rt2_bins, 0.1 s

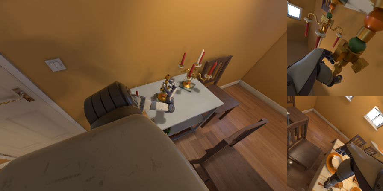R 488 -391 1321, 0 0 -100, 100 0 0, 96, tips 15 -12 123, 21 106 124, 4 106 125, -13 107 122, -28 104 102. L 521 582 1003, -8 88 46, -100 -10 1, 44, tips 15 -17 124, 24 -76 125, 6 -76 125, -10 -40 66, -22 -39 59. Base. Head 66 50. Camera 81 71 1600, 26 59 -77, 92 -40 0

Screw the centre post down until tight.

0 128 128 128 128 128 128 0 128 128 128 128 128 128 128 128 128 128 128 128 128 128 128 129 117 135 127 126 128 142 128 127 128 128 129 128 128 128 128 128 128 128 128 128 128 128 128 128 128 128
